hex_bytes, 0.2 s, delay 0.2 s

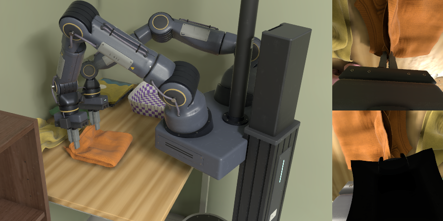R -245 822 1378, 10 97 -23, -92 18 36, 5. L -299 822 1246, 12 97 -20, 91 -18 -37, 5. Base. Camera 866, 1 48 88, 100 -3 0

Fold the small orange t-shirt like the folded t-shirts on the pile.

7FE80A8167FC7E47FEF628087F782781080D7FEFA3800800800
